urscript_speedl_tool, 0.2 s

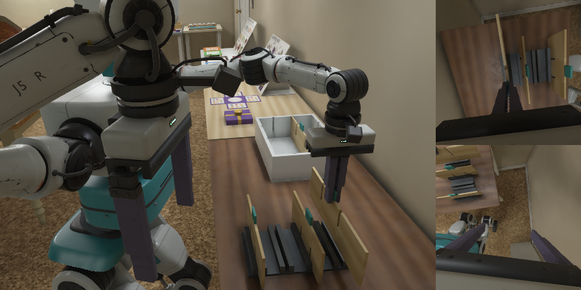R -79 286 333, 0 100 0, -23 0 -97, 128. L 239 455 620, 0 100 0, -100 0 -6, 5. Base. Camera 592, -2 45 89, 100 5 0

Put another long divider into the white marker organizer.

speedl(in_tool([0.000, 0.000, 0.000, 0.00, 0.00, 0.00]), a=5) # right
rq_move(0) # right
speedl(in_tool([-0.067, -0.001, -0.225, 0.00, 0.00, 0.00]), a=5) # left
rq_move(254) # left
set_base([0.000, 0.000, 0.00])
